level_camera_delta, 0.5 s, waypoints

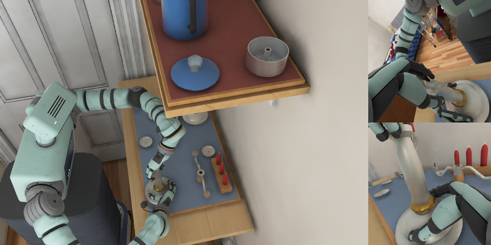R -131 1237 647, -45 50 74, 83 -7 56, 81, tips 13 -7 102, 20 89 104, 5 90 105. L -134 1106 648, 0 100 0, 64 0 76, 40, tips 13 -13 105, 20 -65 105, 5 -66 106. Base. Camera 1273, -2 78 63, 100 3 0

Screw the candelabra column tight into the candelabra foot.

R500502500500500500499t496502500i500499501m499496500 L501501501500465500501t499500500i500499500m500499500 B500500500
